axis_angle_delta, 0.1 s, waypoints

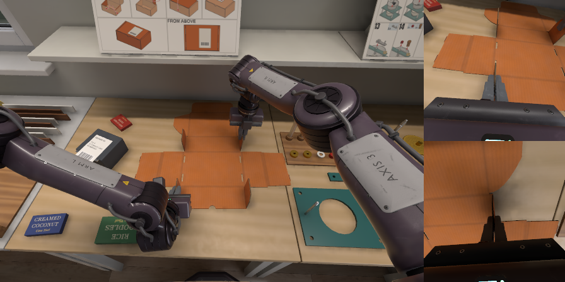R 631 -113 57, -7 4 -100, 0 -100 -4, 2. L 408 111 58, 77 -3 -64, 0 -100 4, 2. Base. Head 0 51. Camera 133 1 647, 63 0 -78, 0 -100 0

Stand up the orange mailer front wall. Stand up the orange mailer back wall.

right position: -0.5 0.1 0.0; rotation: -0.27 -0.96 0.00 2.9; gripper: 0.4
left position: 0.6 -0.2 0.3; rotation: 0.23 0.97 -0.08 6.3; gripper: 0.3
base: 0.0 0.0 0.0
head: 0.1 0.1
